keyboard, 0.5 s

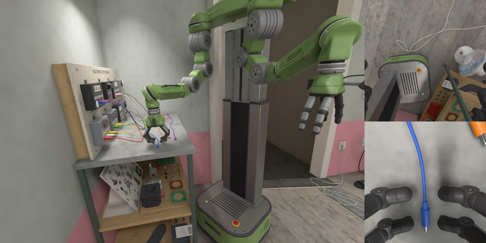R -149 330 783, 0 100 1, 100 -1 6, 25, tips 18 -20 131, 18 21 131, -18 21 131, -18 -21 131. L 422 180 490, 0 100 1, -86 0 -51, 126, tips 18 74 147, 18 -74 147, -18 -74 147, -18 74 147. Base. Camera 1199, -2 28 96, 100 7 0

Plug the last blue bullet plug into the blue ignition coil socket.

R> f20 x1
